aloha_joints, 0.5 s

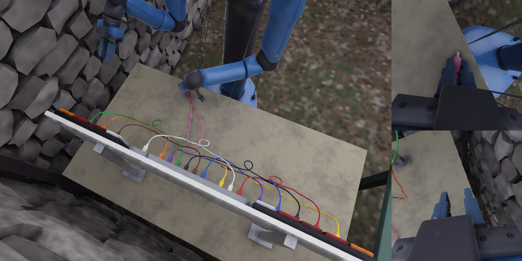R joints 20 0 145 14 -104 -12, 465 -301 296, 67 0 -74, 0 -100 0, 26. L joints -38 -8 103 29 -88 -77, 274 -75 19, -21 -45 -87, -90 43 0, 12. Torso joints 682. Base. Camera 743 393 1042, -27 -26 -93, -59 81 -5
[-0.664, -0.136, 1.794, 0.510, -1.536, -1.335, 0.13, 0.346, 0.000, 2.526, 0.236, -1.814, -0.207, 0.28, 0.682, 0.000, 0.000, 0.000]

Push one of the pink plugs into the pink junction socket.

[-0.444, -0.202, 2.085, 0.476, -1.670, -1.070, 0.00, 0.346, 0.000, 2.525, 0.236, -1.814, -0.207, 0.28, 0.682, 0.000, 0.000, 0.000]
